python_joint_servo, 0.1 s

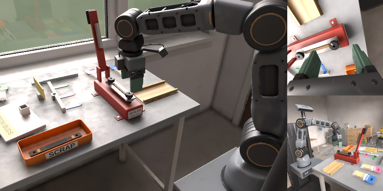R joints -31 8 97 -6 74 132, 429 195 134, 7 -8 -99, -98 17 -8, 70. Torso joints 240. Camera -149 563 504, 69 -50 -53, -56 -83 5
arm.servo_j([-0.534, 0.139, 1.697, -0.108, 1.290, 2.310])
arm.gripper.move(0.070)
torso.move(0.240)

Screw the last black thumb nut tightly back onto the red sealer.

arm.servo_j([-0.562, 0.104, 1.712, -0.164, 1.286, 2.028])
arm.gripper.move(0.074)
